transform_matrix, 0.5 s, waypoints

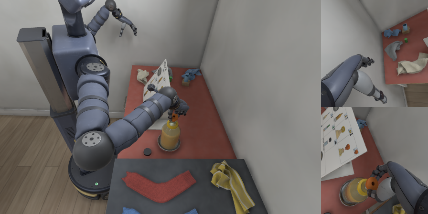R 383 -354 991, 0 1 -100, 92 38 0, 31, tips 16 21 124, 25 68 126, 5 68 125, -10 43 56, -22 42 51. L 406 456 1081, 0 0 -100, -100 0 0, 96, tips 15 12 123, 21 -106 124, 4 -106 125, -13 -107 122, -28 -104 102. Base. Camera 41 -807 1572, 36 63 -69, 90 -42 8
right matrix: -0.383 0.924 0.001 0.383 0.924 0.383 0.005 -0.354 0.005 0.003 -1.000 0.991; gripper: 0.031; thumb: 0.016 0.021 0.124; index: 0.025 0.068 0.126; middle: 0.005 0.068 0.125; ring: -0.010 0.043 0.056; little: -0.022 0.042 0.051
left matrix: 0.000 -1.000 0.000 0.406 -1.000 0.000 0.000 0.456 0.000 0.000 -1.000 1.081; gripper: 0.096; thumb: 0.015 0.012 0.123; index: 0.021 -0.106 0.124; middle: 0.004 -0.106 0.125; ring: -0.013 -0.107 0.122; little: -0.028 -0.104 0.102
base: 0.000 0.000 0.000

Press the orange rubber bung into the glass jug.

right matrix: -0.384 0.923 0.004 0.383 0.923 0.384 0.003 -0.354 0.001 0.005 -1.000 1.000; gripper: 0.016; thumb: 0.019 0.054 0.114; index: 0.022 0.051 0.120; middle: 0.005 0.053 0.119; little: -0.021 0.041 0.051
left matrix: 0.000 -1.000 0.000 0.406 -1.000 0.000 0.000 0.455 0.000 0.000 -1.000 1.081
base: 0.000 0.000 0.001
